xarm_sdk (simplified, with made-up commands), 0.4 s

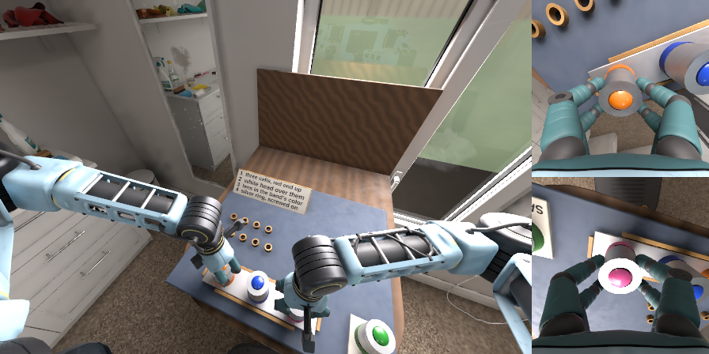R 255 -51 83, 0 0 -100, -1 100 0, 39, tips 18 -28 131, 19 27 131, -19 28 131, -19 -28 131. L 308 152 84, 0 0 -100, -58 -81 0, 39, tips 19 28 130, 19 -28 131, -19 -27 131, -19 28 131. Base. Camera 134 11 595, 72 9 -69, 13 -99 0
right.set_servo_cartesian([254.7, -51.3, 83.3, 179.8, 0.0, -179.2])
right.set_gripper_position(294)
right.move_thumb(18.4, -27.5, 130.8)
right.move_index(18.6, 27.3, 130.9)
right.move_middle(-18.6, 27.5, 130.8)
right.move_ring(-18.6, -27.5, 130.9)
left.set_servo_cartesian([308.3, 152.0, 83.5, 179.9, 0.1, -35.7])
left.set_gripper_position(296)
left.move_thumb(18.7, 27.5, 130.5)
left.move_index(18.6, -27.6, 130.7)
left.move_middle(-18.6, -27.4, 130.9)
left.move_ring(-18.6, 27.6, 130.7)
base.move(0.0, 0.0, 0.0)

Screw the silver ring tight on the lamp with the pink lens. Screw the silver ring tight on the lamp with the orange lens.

right.set_servo_cartesian([254.7, -51.1, 83.9, 180.0, -0.1, -238.4])
right.set_gripper_position(181)
right.move_thumb(18.2, -19.7, 129.3)
right.move_index(18.6, 15.0, 128.2)
right.move_middle(-18.6, 14.9, 128.0)
right.move_ring(-18.6, -15.7, 128.3)
left.set_servo_cartesian([309.3, 152.3, 84.1, 179.8, -0.2, -96.9])
left.set_gripper_position(183)
left.move_thumb(18.6, 21.0, 128.9)
left.move_index(18.6, -16.3, 128.1)
left.move_middle(-18.6, -14.8, 128.2)
left.move_ring(-18.6, 16.0, 128.0)
base.move(-0.2, 0.1, 0.0)
